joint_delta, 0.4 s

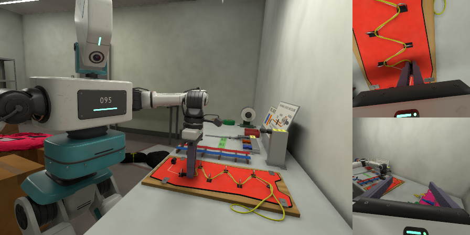R joints -1 61 74 111 -53 89 -14, 321 -396 1177, 71 69 -12, 69 -72 -3, 128. L joints 95 36 -90 106 -85 92 84, 434 134 830, 0 0 -100, 26 -97 0, 11. Torso joints 232. Base. Camera 730 -454 1131, -52 84 -16, 84 54 5

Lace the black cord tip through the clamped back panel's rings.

L500504502534503500531489
